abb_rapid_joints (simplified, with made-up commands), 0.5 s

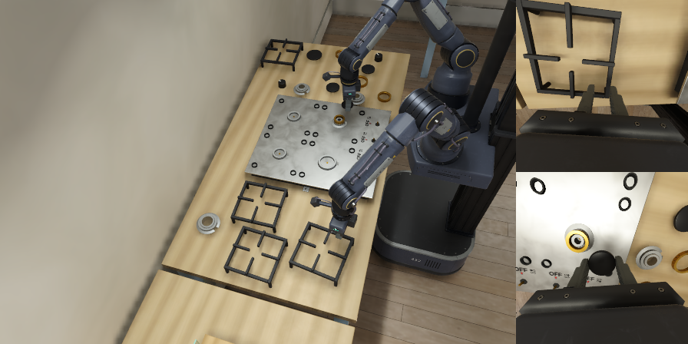R joints -22 46 15 94 -33 58 40, 433 23 931, -1 -1 -100, 28 -96 1, 46. L joints 43 24 -15 86 -6 54 -58, 319 596 919, 0 0 -100, -10 -99 0, 26. Torso joints 520. Base. Camera 201 1274 2180, 30 -53 -80, -93 -35 -12
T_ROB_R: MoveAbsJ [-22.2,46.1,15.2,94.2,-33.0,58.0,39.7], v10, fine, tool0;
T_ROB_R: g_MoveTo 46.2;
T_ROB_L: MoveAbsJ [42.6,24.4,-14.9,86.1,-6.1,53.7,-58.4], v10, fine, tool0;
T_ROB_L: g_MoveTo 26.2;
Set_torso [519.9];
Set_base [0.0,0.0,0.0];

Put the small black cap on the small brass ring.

T_ROB_R: MoveAbsJ [-26.7,54.5,14.8,83.6,-32.8,60.4,41.1], v150, fine, tool0;
T_ROB_R: g_MoveTo 30.8;
T_ROB_L: MoveAbsJ [42.6,24.3,-14.9,86.2,-6.1,53.7,-58.4], v10, fine, tool0;
